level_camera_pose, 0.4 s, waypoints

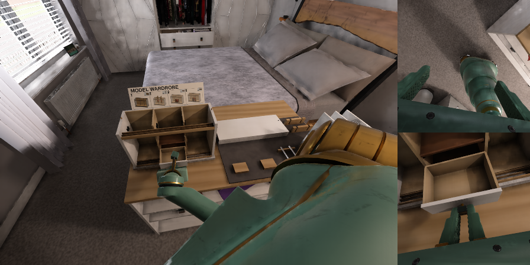R -109 597 353, -11 69 72, 99 0 16, 13. L -439 349 -4, 0 100 0, 73 0 68, 110. Base. Head -43 46. Camera 1482, 0 72 69, 100 0 0
R473649338489569572599500516013 L390587249500600500573500568110 B500500500 E500500

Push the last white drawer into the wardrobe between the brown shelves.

R470650356488569572599500517000 E501500
